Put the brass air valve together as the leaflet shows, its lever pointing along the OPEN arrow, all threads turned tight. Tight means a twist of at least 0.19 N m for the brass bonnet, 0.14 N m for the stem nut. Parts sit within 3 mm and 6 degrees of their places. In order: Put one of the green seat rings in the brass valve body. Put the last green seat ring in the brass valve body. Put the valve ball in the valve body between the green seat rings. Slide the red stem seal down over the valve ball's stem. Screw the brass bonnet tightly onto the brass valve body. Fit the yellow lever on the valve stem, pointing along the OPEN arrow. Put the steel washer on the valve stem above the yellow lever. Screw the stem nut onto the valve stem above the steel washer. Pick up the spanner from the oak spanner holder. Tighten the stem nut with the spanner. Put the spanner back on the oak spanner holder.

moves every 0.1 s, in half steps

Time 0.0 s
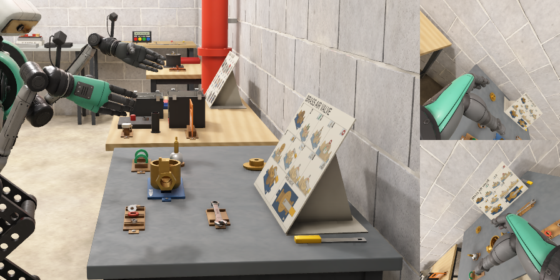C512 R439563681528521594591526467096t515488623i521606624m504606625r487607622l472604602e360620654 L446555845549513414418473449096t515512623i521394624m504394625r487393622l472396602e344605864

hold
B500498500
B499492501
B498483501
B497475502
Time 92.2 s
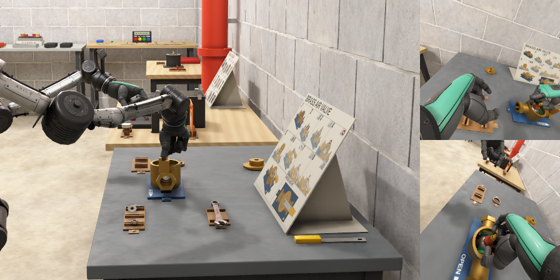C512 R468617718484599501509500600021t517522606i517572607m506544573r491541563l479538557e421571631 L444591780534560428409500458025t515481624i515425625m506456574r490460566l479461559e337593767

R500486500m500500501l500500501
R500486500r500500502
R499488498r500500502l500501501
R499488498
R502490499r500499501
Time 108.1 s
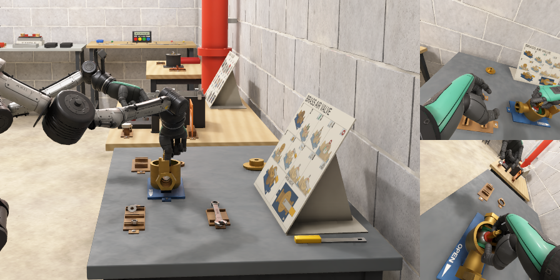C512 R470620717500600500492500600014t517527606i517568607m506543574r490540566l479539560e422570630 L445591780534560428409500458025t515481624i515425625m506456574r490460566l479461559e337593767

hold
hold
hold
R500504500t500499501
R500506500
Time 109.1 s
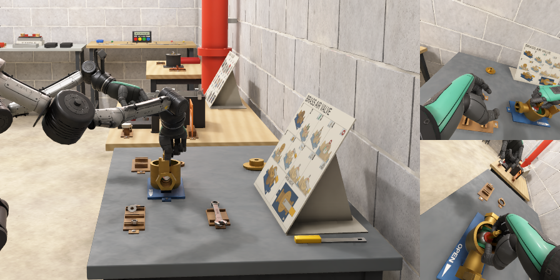C512 R470620717500600499492501600014t517526606i517567607m506544574r490540566l479539560e422570630 L444591780534560428409500458025t515481624i515425625m506456574r490460566l479461559e337593767

Rt500499502m501499500
hold
hold
R501510497i499501500
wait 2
R500500500t499497501i499502500
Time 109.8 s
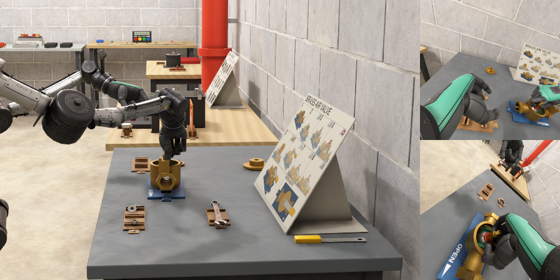C512 R470620717500600499492501600014t517526607i517568608m506543574r490540566l479539560e422570630 L444591780534560428409500458025t515481624i515425625m506456574r490460566l479461559e337593767

R500490500i499503500m500501500
R501472502t499497501i499502500
R500454504t500499500i500500499
R498440505t500500499i500499500
R498434501501502502500
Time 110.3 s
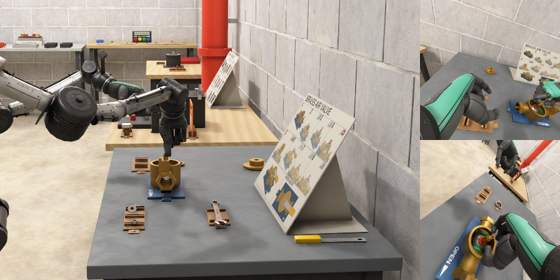C512 R470611718500600500492500600018t516524607i517570607m506544574r490540566l479539560e423568629 L445591780534560428409500458025t515481624i515425625m506456574r490460566l479461559e337593767

R502444484502512506500
R505464465505524511500t500501500
R506480454508530514500
R507486449509532516500
R507490449507532517500e494514441
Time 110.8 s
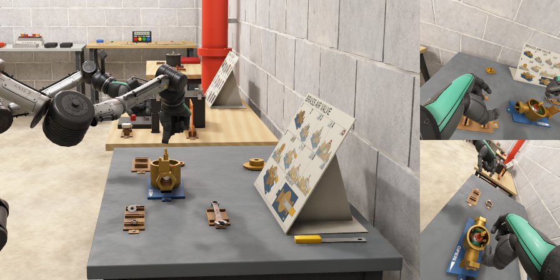C512 R471602709491599506513495599017t517524607i517569608m506544574r490540566l479539560e423570618 L445591780534560428409500458025t515481624i515425625m506456574r490460566l479461559e337593767

R507490451507532517500
R507492451507532517500
R507490449507534517500
R507492449507534517500
R507492449506532515500
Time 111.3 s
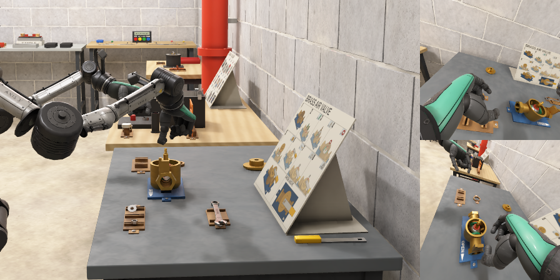C512 R472599696480596517544493590017t517524607i517569608m506544574r490540566l479539560e420573603 L445591780534560428409500458025t515481624i515425625m506456574r490460566l479461559e337593767

R505490450506532515500
R505490450507532517500
R507492449507532517500
R507492449506532515500
R506494447508532514500
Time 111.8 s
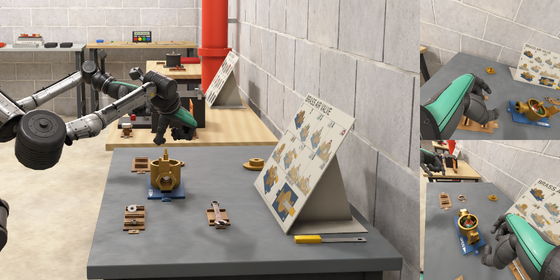C512 R473597684474592529567495574017t517524607i517569608m506544574r490540566l479539560e414575591 L445591780534560428409500458025t515481624i515425625m506456574r490460566l479461559e337593767

R504494444510534513500
R503496442512534512500
R503498442513532510500
R504500439513532510500
R505502437514532507500
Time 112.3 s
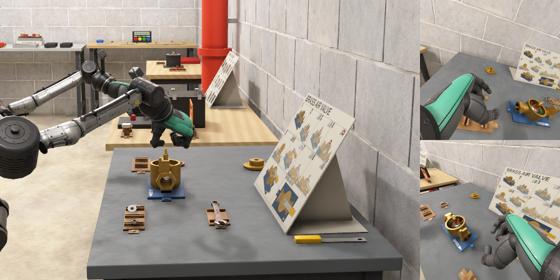C512 R475595670477585547587497549017t517524607i517569608m506544574r490540566l479539560e404576577 L445591780534560428409500458025t515481624i515425625m506456574r490460566l479461559e337593767

R505504435515534504500
R503504436517534504500e448484444
R503504436517532504500
R503504436517532504500
R503506436515532504500
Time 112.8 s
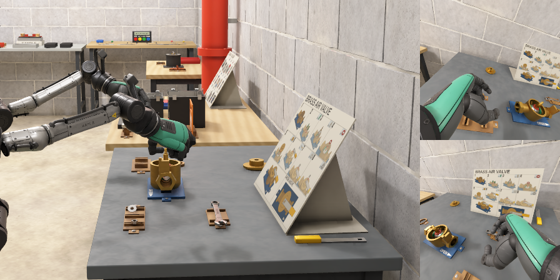C512 R476596651492575566599496516017t517524607i517569608m506544574r490540566l479539560e390572562 L444591780534560428409500458025t515481624i515425625m506456574r490460566l479461559e337592767

R503506436515532504500
R503506436517534504500
R502508438517534504500
R501514447514530503500
R502520458512526502500
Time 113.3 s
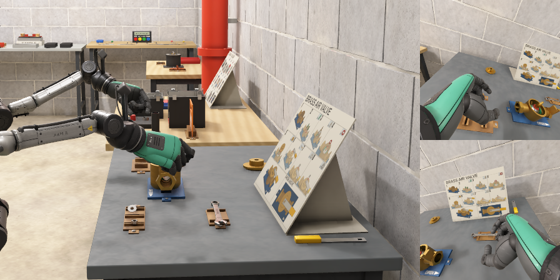C512 R477598635512565575599499486017t517525607i517569608m506544574r490540566l479539560e377570555 L444591780534560428409500458025t515481624i515425625m506456574r490460566l479461559e337593767

R501526471509522501500
R500528485506516499500
R498518496504508500500
hold
hold
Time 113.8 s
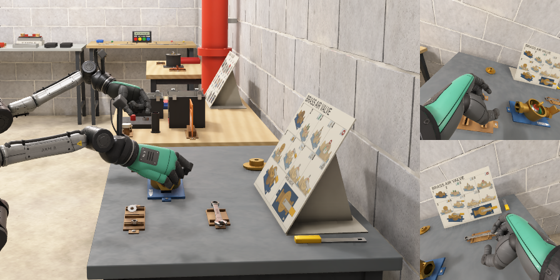C512 R478602631521560577597500474017t517525607i517569608m506544574r490540566l479539560e370576558 L445591780534560428409500458025t515481624i515425625m506456574r490460566l479461559e337593767

R500478500
R500458500
R500452500
R500458500
R500474500
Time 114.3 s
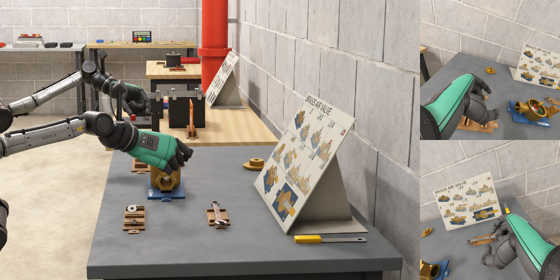C512 R478595631521560577597500474017t517525607i517569608m506544574r490540566l479539560e372574557 L445591780534560428409500458025t515481624i515425625m506456574r490460566l479461559e337593767

hold
hold
hold
B502501500
B509503500
R501500502 B519507500
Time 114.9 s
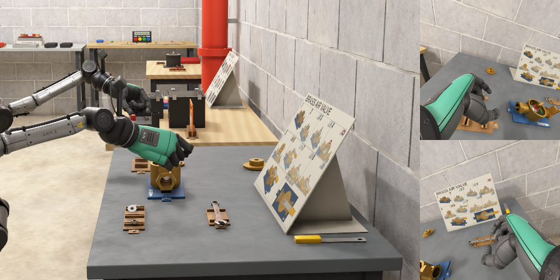C512 R478592632521560577597500474017t517524607i517569608m506544574r490540566l479539560e373573557 L445591780534560428409501458025t515481624i515425625m506456574r490460566l479461559e338593768

B527510501
B533512501
B537513501
B538514501
B535513501
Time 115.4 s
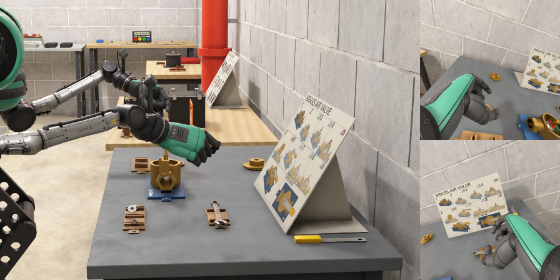C512 R495593644520560577597500474017t517525607i517569608m506544574r490540566l479539560e389573568 L461591792534560428410500457025t515481624i515425625m506456574r490460566l479461559e353593778

B529511501
B521508500
B512504500
hold
hold
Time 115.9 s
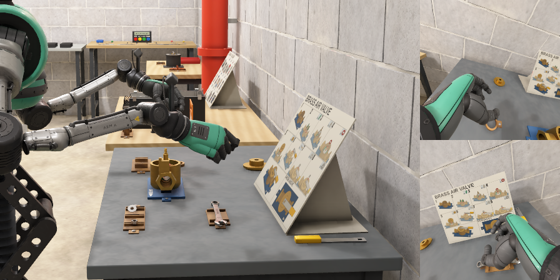C512 R504593650520561577597500475017t517525607i517569608m506544574r490540566l479539560e398573574 L470592798534560428410500457025t515481624i515425625m506456574r490460566l479461559e361592784

hold
hold
hold
hold
R500508500e498516505 L500508500e499506503
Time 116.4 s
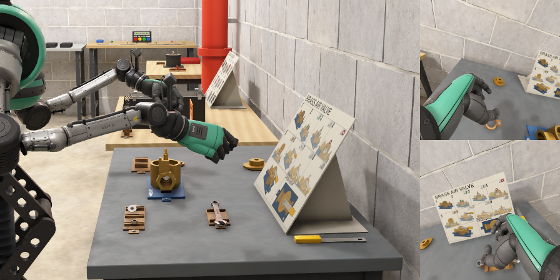C512 R503593650520560577597500474017t517525607i517569608m506544574r490540566l479539560e397573574 L469591798534560428410500457025t515481624i515425625m506456574r490460566l479461559e361593784

R499522498e495540513 L499520498e498518505
R499538498e494562518 L499536498e496534506
R500548500e494570518 L500548500e496544506
R501556502e493572518 L503558501e495548504
R501550502e496564515 L503550501500500500500e497546503
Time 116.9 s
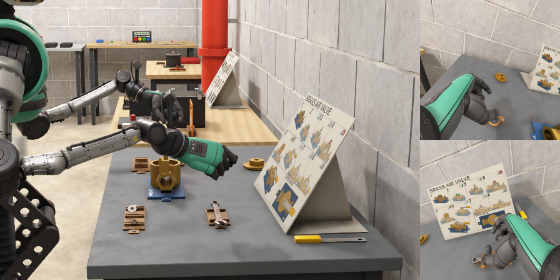C512 R503604650520561577597500474017t517525607i517569608m506544574r490540566l479539560e396589578 L469602798534560428410500457025t515481624i515425625m506456574r490460566l479461559e360601785

R500542500500500500500e498558512 L500544500e500544504
R500540500e500554511 L497538499e500544504
R500542500e498554512 L499540498e498542505
R500540500e498554512 L500540500e498540505
R498538501e498554510 L500536500e499542507
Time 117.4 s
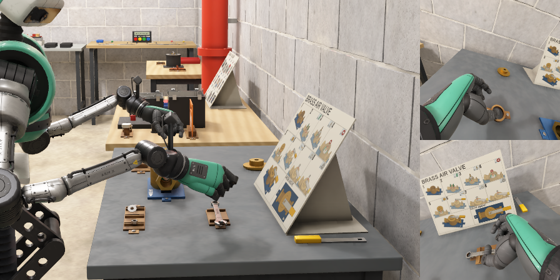C512 R503616650520561577597500474017t517525607i517569608m506544574r490540566l479539560e395604582 L469614798534560428410500457025t515481624i515425625m506456574r490460566l479461559e359613786

R498536501e498556512 L500536500e499544507
R500530500e499558513 L500530500e499542509
R500516500e501548513 L500516500e499532509
Re500528511 Le499512507
L498496501
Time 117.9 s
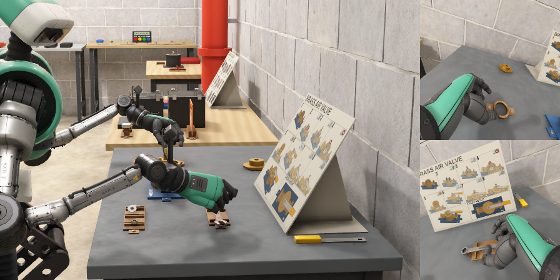C512 R503622650520561577597500474017t517525607i517569608m506544574r490540566l479539560e395617585 L469620798534560428410500457025t515481624i515425625m506456574r490460566l479461559e359622789

L497498499
hold
R500502500
hold
Lt499505501i501494501m500500507
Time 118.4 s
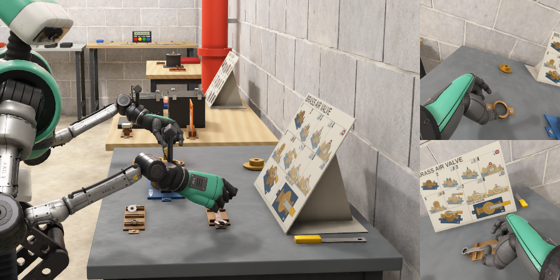C512 R503622650520561577597500474017t517525607i517569608m506544574r490540566l479539560e395616585 L469620798534560428410500457025t515481624i515425625m506456574r490460566l479461559e359622789

Lt499515501i501485501m499495525
Lt500524500i505478500m498471544
Lt501524498i505480499m499448541
Lt500517497i503486497m501450522
Li504492498m502467505
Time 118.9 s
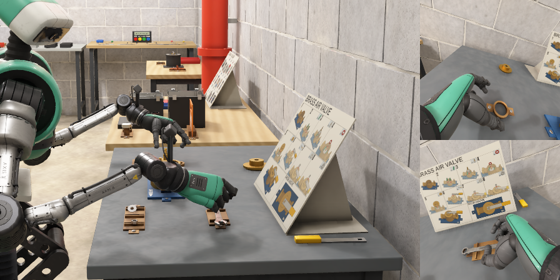C512 R503622650520561577597500474017t517525607i517569608m506544574r490540566l479539560e395616585 L469620798534560428410500457090t515509624i520398625m505409625r490460566l479461559e359622789

Lm502484500
Lt500501500
Lt500498501i501502501m500501500
L512496497505500502500t500489502i500510502m500508500
L531492491511500506500t500489501i500514501m500512500
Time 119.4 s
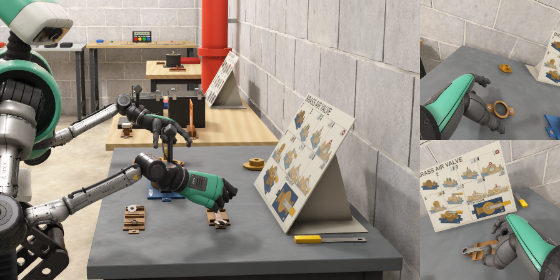C512 R503622650520561577597500474017t517525607i517569608m506544574r490540566l479539560e395616585 L469620798534561428410500457096t515511623i524395625m507396625r490460566l479461559e360621789

L554486483520498511500t500489500i500512500m500512500
L571480478528496514500t500491500i500508500m500510500
L582476473532496514500t500491501i500502501m500505500r500500499l500500499
L588478471533496516500t500497500i500501500r500501500l500500501
L592480471536496517500t500494500i500501500m500503500r500500499l500499500
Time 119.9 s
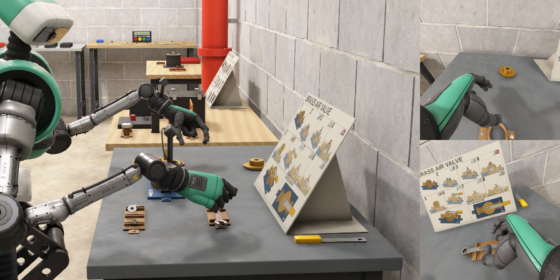C512 R503622650520561577597500474017t517525607i517569608m506544574r490540566l479539560e395616585 L489616792526581447410499455067t515493625i523411626m506411625r490460566l479461559e378613796

L596480470536496517500t501483499i500508500m500509499r500500498l500499498
L600484468535496515500t500501500i500501500m500501500r500500501l501500500
L603488467533496516500i500499499r500500501l500501501
L605492466534496518500
L607496465533496516500
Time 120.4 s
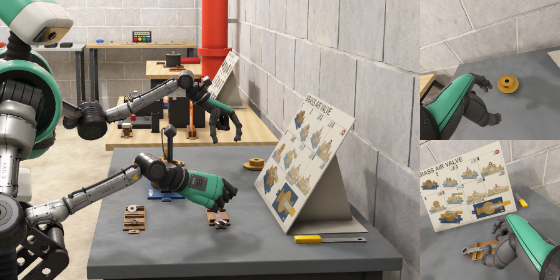C512 R503622650520561577597500474017t517525607i517569608m506544574r490540566l479539560e395616585 L515613785512596475412499453064t515492625i523413625m506413625r490460566l479461560e409600789

L603504467530496515500
L593514469530496515500
L568524475524498511500
L535530485516498506500
L513528494
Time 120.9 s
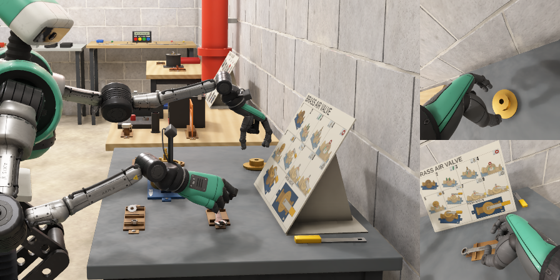C512 R503622650520561577597500474017t517525607i517569608m506544574r490540566l479539560e395616585 L535617778500600498413499450065t515493625i523412625m506413625r490460566l478461560e429583770

L504518498503500501500
hold
L501502497
hold
L499500498
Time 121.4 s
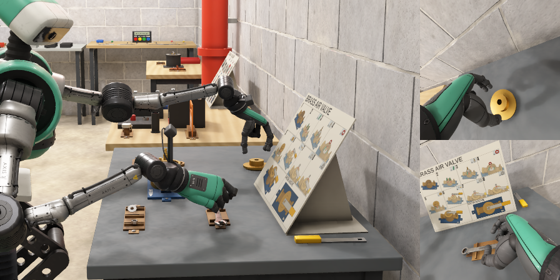C512 R503622650520561577597500474017t517525607i517569608m506544574r490540566l479539560e395616585 L536620778500600499413499450065t515493625i523412625m506413625r490460566l478461560e430583769

hold
hold
L500504500i500501500m500501500
L501522497t500496500i500506500m500505500
L502540495
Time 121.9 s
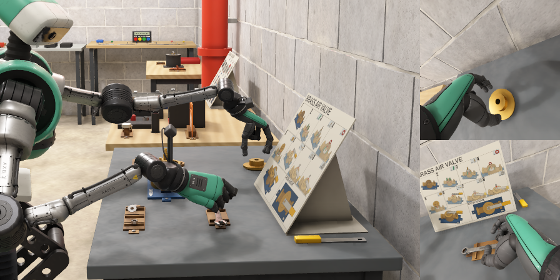C512 R503622650520561577597500474017t517525607i517569608m506544574r490540566l479539560e395616585 L536623778500600499414499450060t515491625i523416625m506416625r490460566l478461560e430584768

L502544495i500506500m500505500
L501538497t500497500i500505500m500505500
L500522500t500497500i500505500m500505500
Lt500497500i500505500m500505500
Lt500496500i500505500m500505500
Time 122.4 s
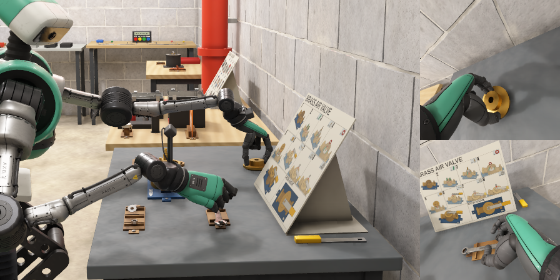C512 R503622650520561577597500474017t517525607i517569608m506544574r490540566l479539560e395616585 L536629777500600499413499450049t515487625i523424625m506423625r490460566l478461560e429586767

Lt500496500i500505500m500505500
Lt500496500i500499500m500505500
Lt500495500i500499500m500501500
Lt500495500
Lt500494500
Lt500494500
Lt500494499
Lt500493499
Lt501488497i500506499m500506498r500500499l501500499
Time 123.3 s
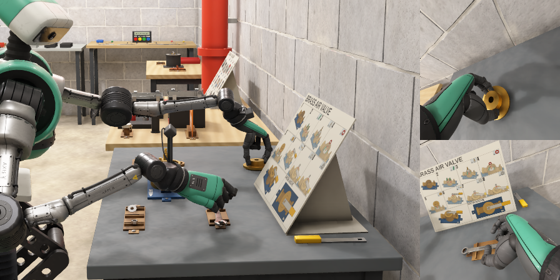C512 R503622650520561577597500474017t517525607i517569608m506544574r490540566l479539560e395616585 L536629777500600499414499450041t515481625i524424625m506425626r490460566l478461560e429586767

Lt502477494i499512498m499512496r500500497l501500497
Lt503467490i498516497m499517495
Lt503468490r500500497l501500497
L500496500r500500497l501499497
L500482500r500500497
L497462497r500500497l500500498
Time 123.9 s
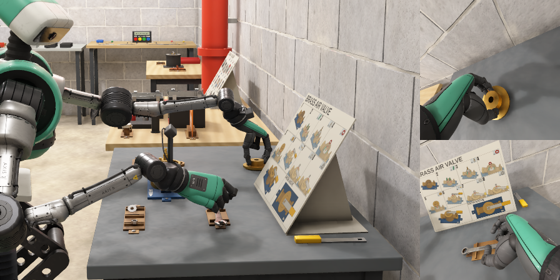C512 R503622650520561577597500474017t517525607i517569608m506544574r490540566l479539560e395616585 L536629777499600499414499450037t515479624i523426625m506427625r490460561l479460555e429586767

L480446483501496497500r500499497l500500498
L455440465501492497500
L434448452500490500500
L426452445498490501500i499516496r499499498l500499499e470532530
L423456442499488503500e473526524
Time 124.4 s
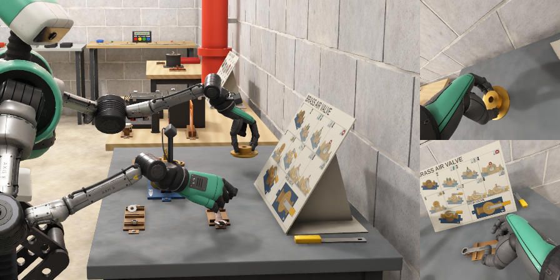C512 R503622650520561577597500474017t517525607i517569608m506544574r490540566l479539560e395616585 L526617770501600499417500445037t515478624i523425625m506427625r491459558l479460553e423594775

L422456440501488502500e480522513
L422458440501488502500r500498499l500499499e485520506
L421456443498486501500e490514502
L421458443499486503500
L425454441498488501500e501494502
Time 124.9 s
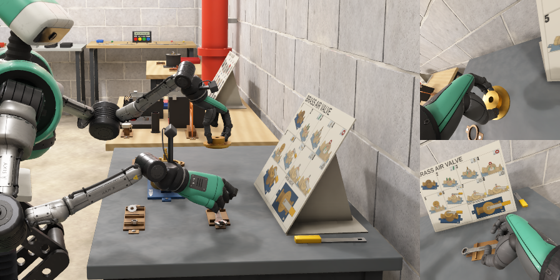C512 R503622650520561577597500474017t517525607i517569608m506544574r490540566l479539560e395616585 L503605754501600500425500434037t515478624i524426625m506427625r490457556l478458551e419599777

L431462445498490501500e503440547
L437468455499492503500e503396573
L438474461499490503500e501382563
L429476452499488503500e500384541
L422480444499488503500e503388523
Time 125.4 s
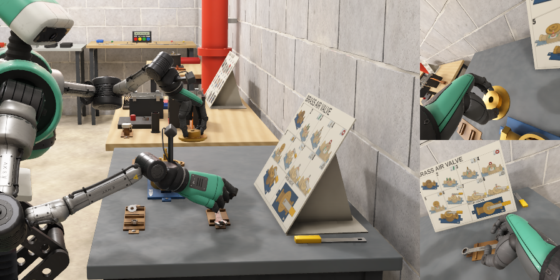C512 R503622650520561577597500474017t517525607i517569608m506544574r490540566l479539560e395616585 L485599741501600500431501428037t515479624i524426625m506427625r490457556l478458551e419576789

L423488446499490503500e504406509
L433494455499492503500e504428498
L451496467498494501500e504452494
L468496477498496501500e504468494
L484498487e502478495
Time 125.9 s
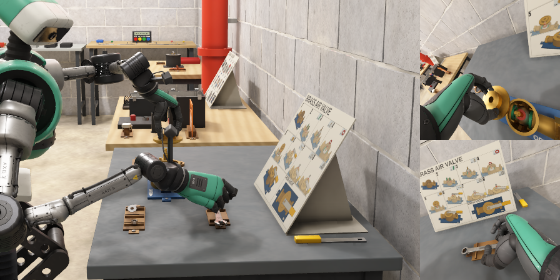C512 R503622650520561577597500474017t517525607i517569608m506544574r490540566l479539560e395617585 L469598730501600500435500424037t515479624i524426625m506427625r490457556l478458551e420560790

L493494494e499480498
hold
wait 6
L497496499
hold
hold
